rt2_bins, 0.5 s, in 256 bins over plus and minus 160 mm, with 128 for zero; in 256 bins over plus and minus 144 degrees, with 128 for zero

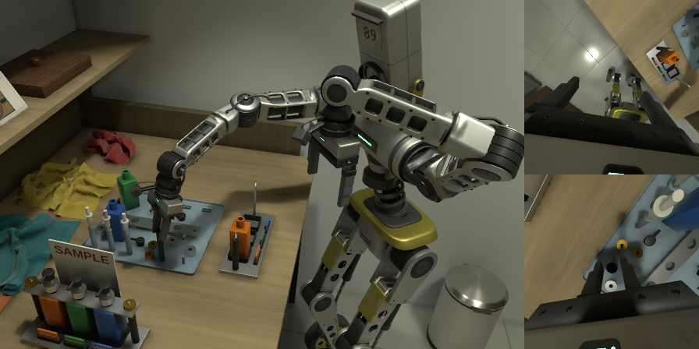R 649 -134 108, 25 6 -97, 24 -97 0, 31. L 370 235 443, 0 0 -100, 0 -100 0, 110. Base. Camera 820 892 977, -35 -76 -55, -92 40 4

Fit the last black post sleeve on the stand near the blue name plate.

0 128 128 127 128 128 128 225 128 128 128 128 128 128 0 128 128 128
